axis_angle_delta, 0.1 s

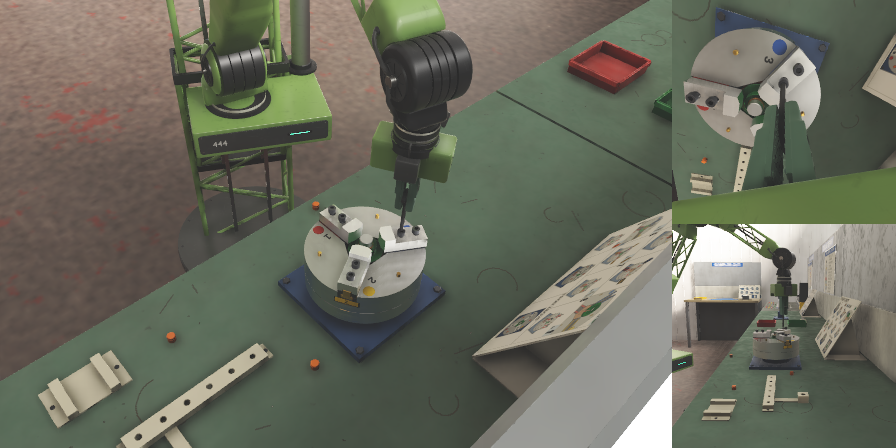R 788 179 197, 0 0 -100, 54 84 0, 5. Base. Camera 1393 -103 838, -67 19 -72, 25 97 2

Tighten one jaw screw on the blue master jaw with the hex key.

position: 0.0 0.0 -0.6; rotation: -0.01 -0.04 1.00 0.3; gripper: 0.0
base: 0.0 0.0 0.0
